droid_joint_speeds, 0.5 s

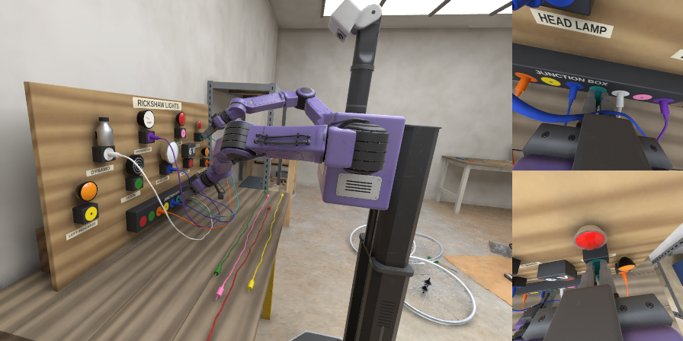R joints 143 49 34 100 69 45 -136, 656 -309 322, 76 -2 -65, -2 -100 0, 12. L joints 90 -3 61 68 27 67 -101, 646 -65 85, 75 0 -66, -1 -100 -1, 12. Torso joints 780. Base. Camera 191 827 435, 17 -96 -22, -98 -19 6

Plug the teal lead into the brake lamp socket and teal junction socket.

[0.05, 0.04, -0.03, 0.08, -0.09, 0.00, 0.09, 1.00, 0.02, 0.03, -0.03, 0.10, -0.07, 0.01, 0.09, 1.00, 0.000, 0.002, 0.000, 0.002]
